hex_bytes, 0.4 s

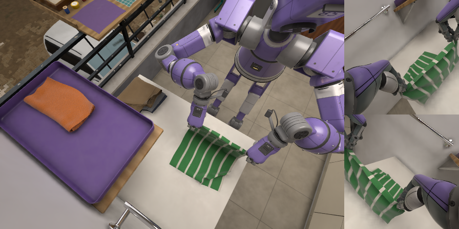R 105 752 279, 4 100 6, -34 7 -94, 0, tips 13 39 125, 20 52 126, 4 51 126, -12 47 122. L 306 737 147, 4 100 6, 74 -7 66, 0, tips 14 -46 125, 22 -49 125, 2 -49 127, -13 -47 122. Base. Camera 1739, -1 92 40, 100 1 0

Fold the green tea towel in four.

776A0C8D07E97F77FEFFF8008008008008008008008008008008008007796088E480E804801FFF800800800800800800800800800800800800800800800
